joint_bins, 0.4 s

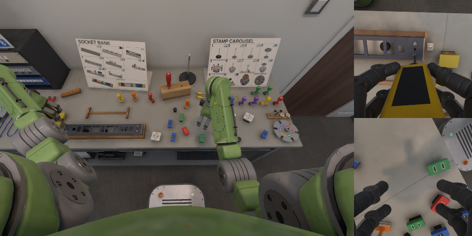R joints -6 -19 62 67 123 144 -19, 466 -159 126, 0 0 -100, -84 54 0, 64, tips 18 -40 147, 18 40 146, -18 40 146, -18 -40 146. L joints 46 34 36 32 47 -129 -90, 481 605 176, 0 -2 -100, 1 100 -2, 33, tips 19 25 145, 18 -24 146, -18 -21 145, -18 28 145. Torso joints 753. Base. Camera 100 1 802, 49 -1 -87, -2 -100 0

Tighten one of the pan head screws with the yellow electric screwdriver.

128 128 128 128 128 128 128 129 128 128 128 128 128 128 128 128 128 128 128 128 128 127 135 122 128 130 159 37 128 128 128 128 128 127 128 128 127 128 128 128 128 128 128 128
